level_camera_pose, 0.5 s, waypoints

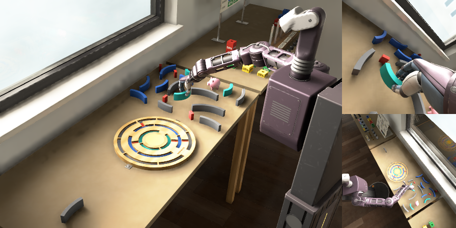R 100 980 1612, 0 100 1, -61 0 79, 10, tips 13 28 104, 20 50 105, 5 51 105, -8 34 53, -16 30 49. Base. Camera 1847, 2 56 82, 100 -3 0
R525745653500600501439500579010t500500500i500500500m500500500r500500500l500500500 B500500500

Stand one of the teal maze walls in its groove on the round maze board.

R535736653500600500428500569000t501514495i499494498m500493497
